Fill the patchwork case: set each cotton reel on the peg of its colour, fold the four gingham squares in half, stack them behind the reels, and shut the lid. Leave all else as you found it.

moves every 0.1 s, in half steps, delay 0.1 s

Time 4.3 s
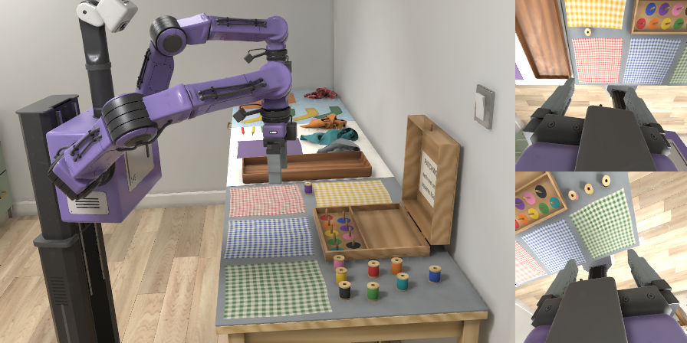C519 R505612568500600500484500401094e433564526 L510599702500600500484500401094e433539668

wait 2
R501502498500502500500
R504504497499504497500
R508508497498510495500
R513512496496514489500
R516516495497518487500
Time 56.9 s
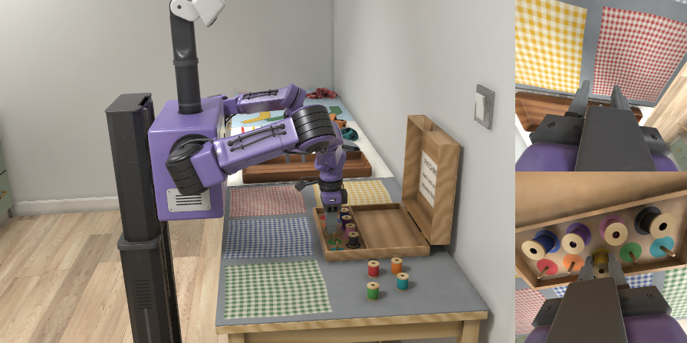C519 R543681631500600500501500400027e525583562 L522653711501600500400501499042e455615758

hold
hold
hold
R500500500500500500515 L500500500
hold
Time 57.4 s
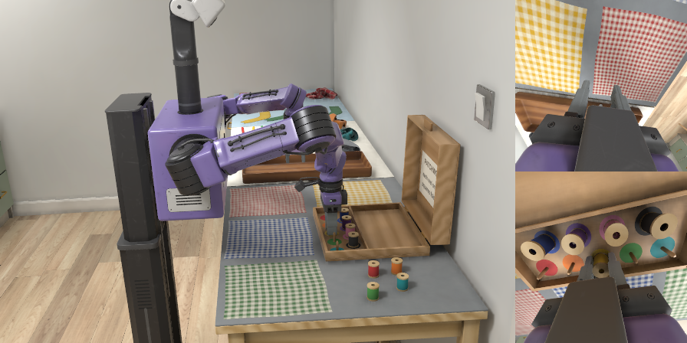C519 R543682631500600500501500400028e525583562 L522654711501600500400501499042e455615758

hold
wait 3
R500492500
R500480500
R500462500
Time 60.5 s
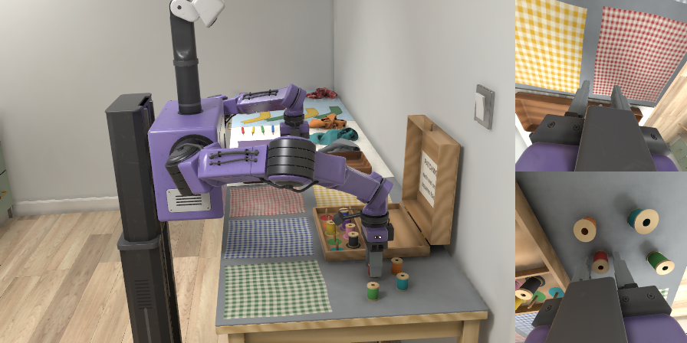C519 R563683573500600500501500400042e511588520 L522654711501600500400501499042e455615758

R500508500
hold
hold
hold
R500500500500500500481
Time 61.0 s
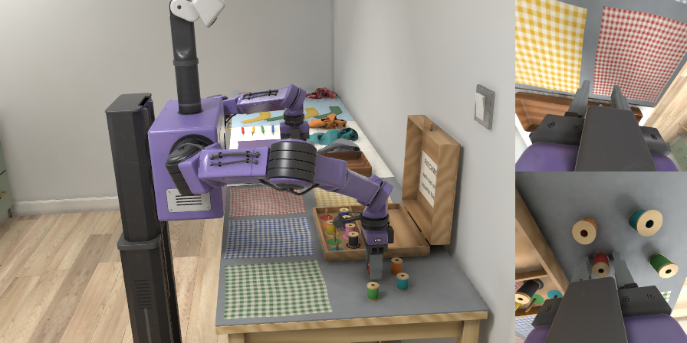C519 R563684573500600500501500400042e511589520 L522654711501600500400501499042e455615758

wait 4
R498500499500500500495
hold
hold
R500500500
hold
hold
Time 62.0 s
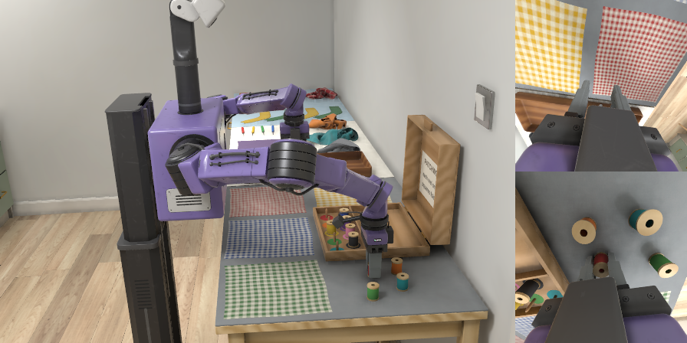C519 R563684573500600500501500400027e511589520 L522654711501600500400501499042e455615758

R500490500
R500478500
R500460500
R500440500
R499418502e480468490
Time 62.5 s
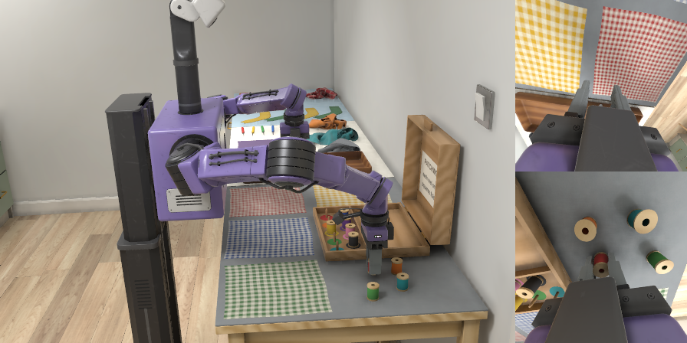C519 R563679573500600500501500400027e510586519 L522654711501600500400501499042e455615758

R497404510
R490416542
R482440576
R475466608499498502500e531470558
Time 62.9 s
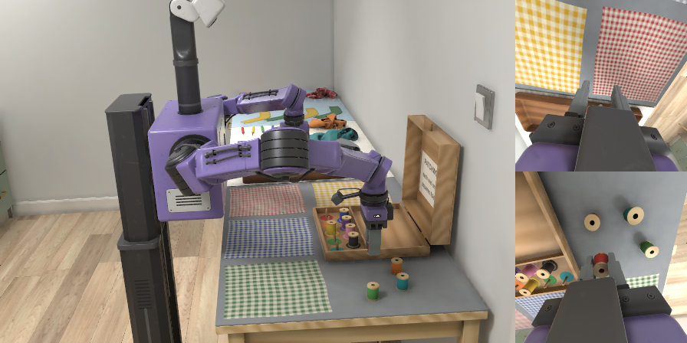C519 R562667576501600500500500400027e508582519 L522653711501600500400501499042e455616758

R469486623e540478572
R468494630e543484580
R467498631e540484585
R467500631e537486590
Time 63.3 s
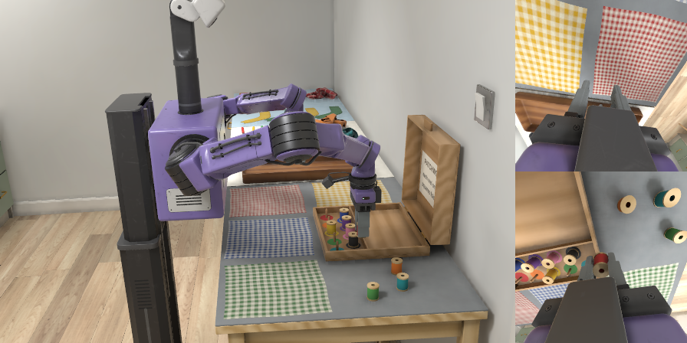C519 R557664597500600499501499400027e515577532 L522654711501600500400501499042e455615758

R467500631e536492594
R467500631e531494598
R467500631e526496600
R467500631e521500605
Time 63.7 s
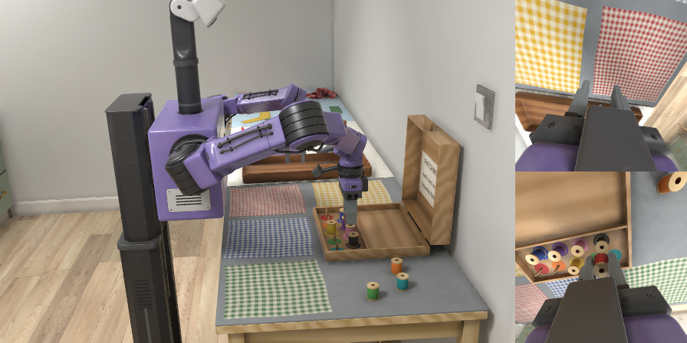C519 R552664617500600499501499400027e520576547 L522654711501600500400501499042e455615758

R467500631e518504607
R467500631e511506606
R468500630e506510608
R469500623e502514604
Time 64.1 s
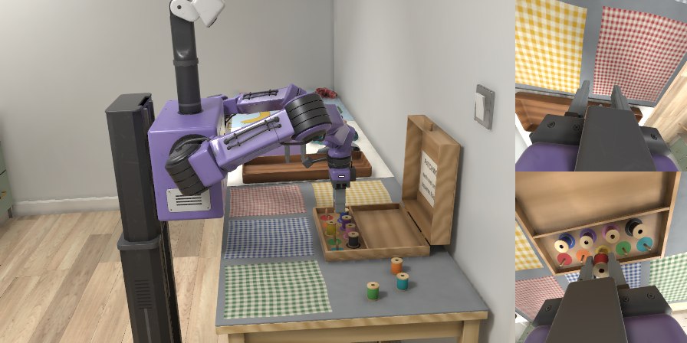C519 R548664634500600499501499400027e522576560 L522654711501600500400501499042e455615758

R472500614
R475502599
R477504585
R484514563
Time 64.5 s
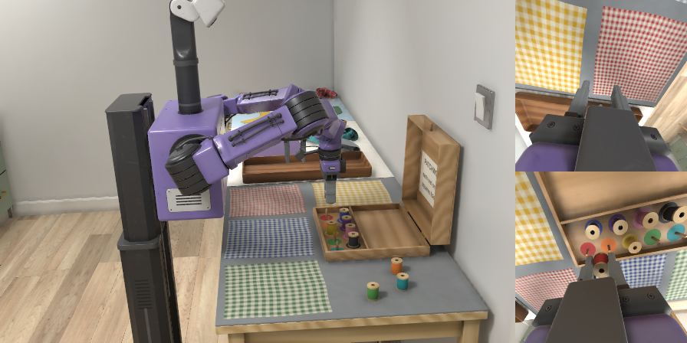C519 R543665653500600499501499400027e521578579 L522654711501600500400501499042e455615758

R490524542
R494530521
R497526510e504520509
R499516502
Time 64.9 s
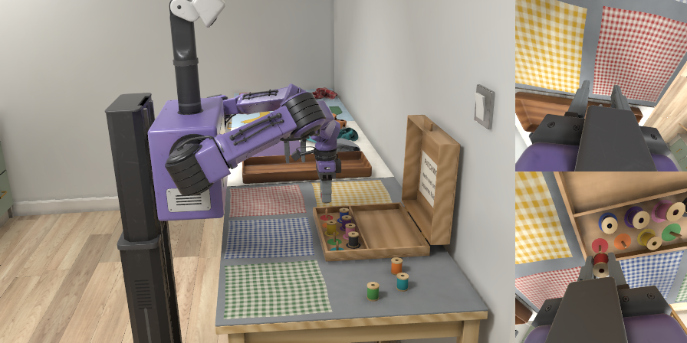C519 R542668659500600500501500400027e521581584 L522654711501600500400501499042e455615758

hold
R500504500
hold
R500500500
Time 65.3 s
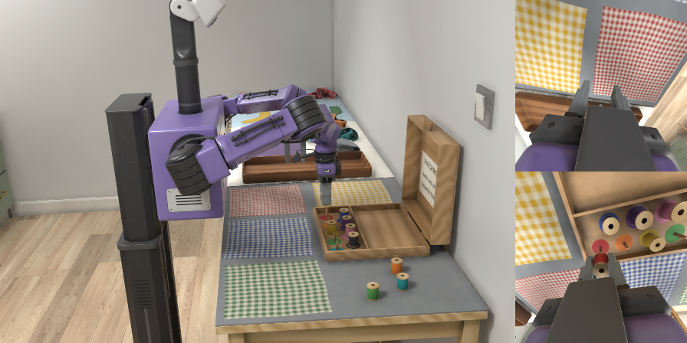C519 R542670659500600500501500400027e521582584 L522654711501600500400501499042e455615758

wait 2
R501502498
R503506499
R503510499
R502512501
R500514500
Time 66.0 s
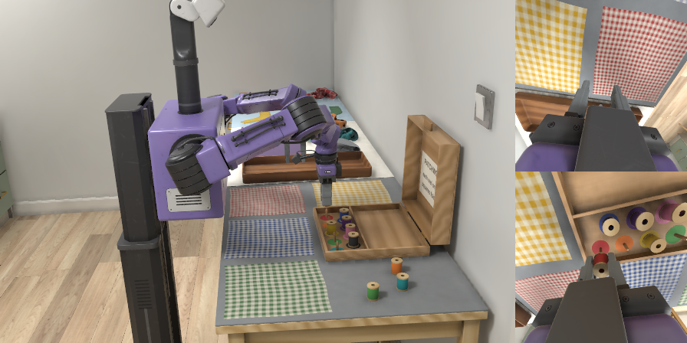C519 R542671659500600500501500400027e522583584 L522654711501600500400501499042e455615758

R500516500
R500516500
R500516500
R500516500
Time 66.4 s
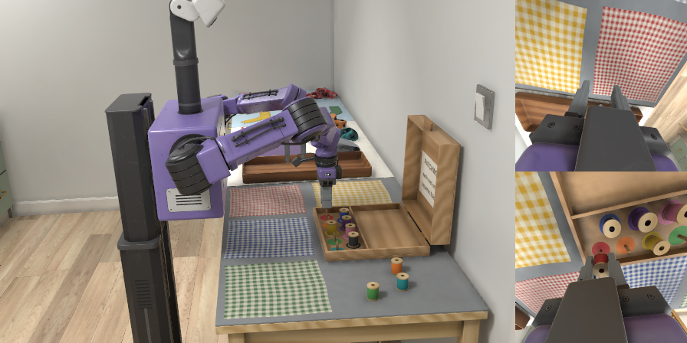C519 R542673659500600500501500400027e522584585 L522654711501600500400501499042e455615758

R500516500
R500516500
R500516500
R500516500
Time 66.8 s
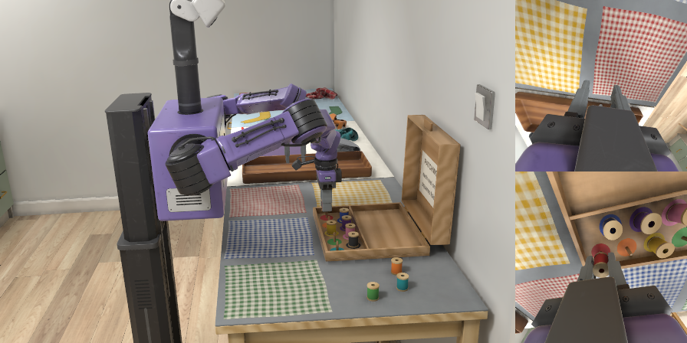C519 R542676659500600500501500400027e522585586 L522654711501600500400501499042e455615758

R500516500
R500516500
R501516498
R501516498
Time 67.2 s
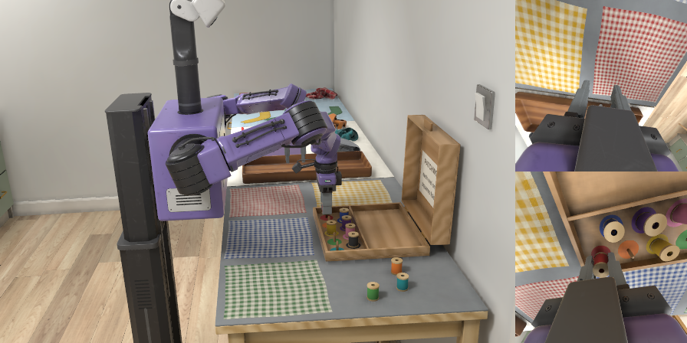C519 R542678659500600500501500400027e522586586 L522654711501600500400501499042e455615758

R500516500
R500514500
R498514499
R498510499
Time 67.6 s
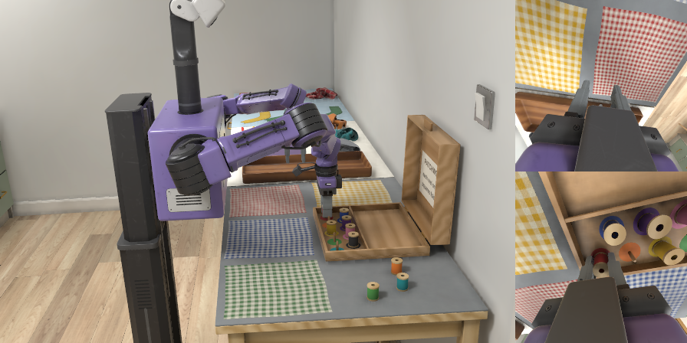C519 R542680659500600500501500400027e522588587 L522654711501600500400501499042e455615758

Re504510497
hold
hold
hold
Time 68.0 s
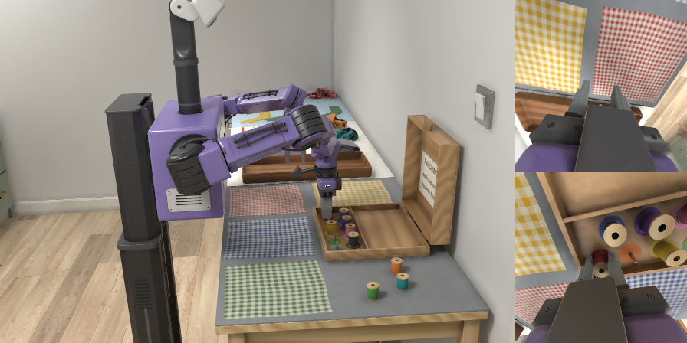C519 R542681659500600500501500400027e522589586 L522654711501600500400501499042e455615758

hold
R500500500500500500512
hold
hold
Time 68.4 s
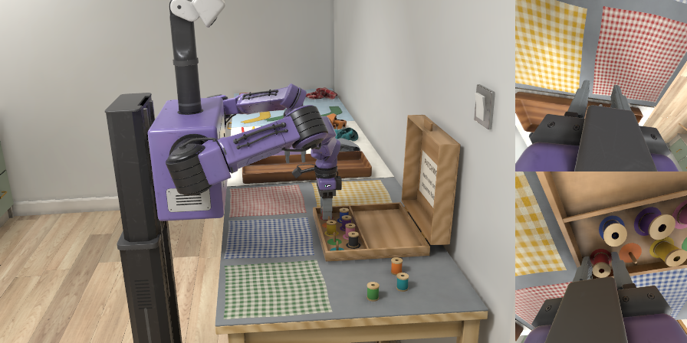C519 R542681659500600500501500400038e523589586 L522654711501600500400501499042e455615758

hold
R500490500
R500478500
R500460500
R502444496
R507430481
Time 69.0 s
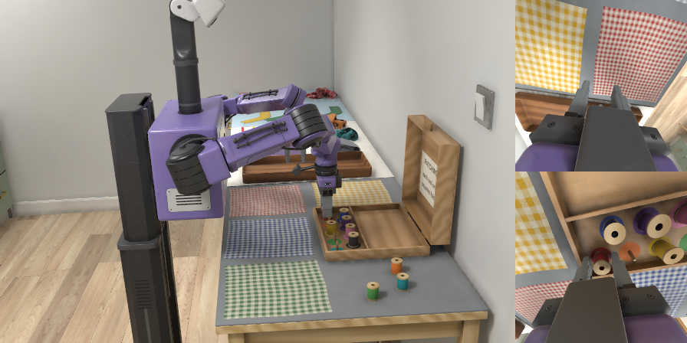C519 R542679659500600500501500400038e522587586 L522654711501600500400501499042e455615758

R518428460e500458451
R531444430e506466429
R542468403e511480411
R549488386
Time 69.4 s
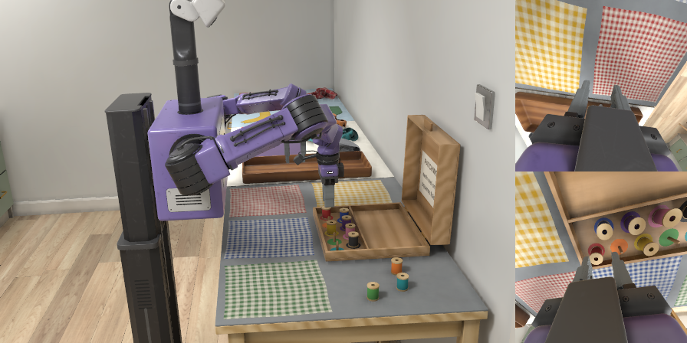C519 R545668653500600500501500400038e523580577 L522654711501600500400501499042e455615758

R552498378
R551502376
R551502376e498500401
R551502376e496506402
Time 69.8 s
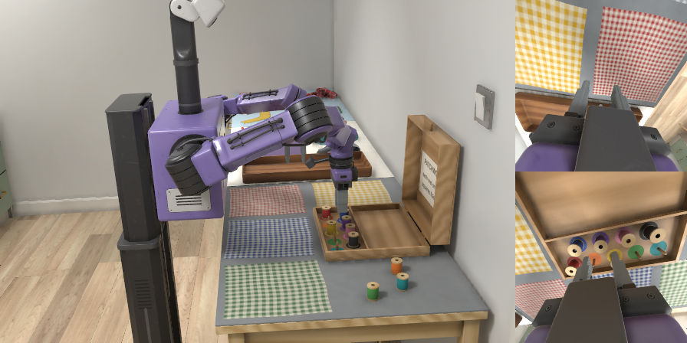C519 R553667634500600500501500400038e523579561 L522654711501600500400501499042e455616758

R552502374e492510404
R554502375e487508411
R552502374e484510416
R552502374e482514419
